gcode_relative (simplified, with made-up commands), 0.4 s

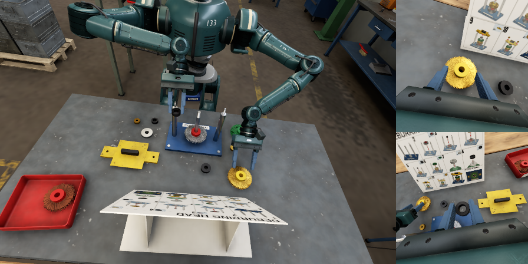R 477 -27 232, 71 7 -70, 8 -100 -1, 31. L 564 257 58, 72 0 -69, 1 -100 1, 64. Base. Camera 949 25 713, -63 5 -78, -7 99 12

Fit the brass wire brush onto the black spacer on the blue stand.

T1 G91 G1 X-48.4 Y67.0 Z-9.3 A-0.1 B-0.2 C-3.3 S19.4
